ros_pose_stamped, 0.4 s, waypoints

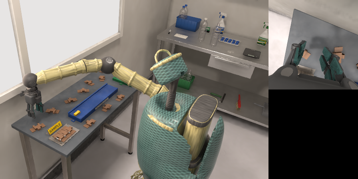R 798 294 76, 0 0 -100, 7 -100 0, 56. Base. Camera -268 1087 1100, 38 -75 -55, -86 -50 9
pose: {position: {x: 0.7977, y: 0.2942, z: 0.0758}, orientation: {x: -0.999, y: -0.037, z: -0.002, w: 0.001}}
gripper: {position: 0.0558}
base: {forward: 0.0000, left: 0.0000, turn_left: 0.000}

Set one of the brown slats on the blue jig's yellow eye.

pose: {position: {x: 0.7444, y: 0.3337, z: 0.0551}, orientation: {x: -0.994, y: 0.112, z: -0.002, w: 0.002}}
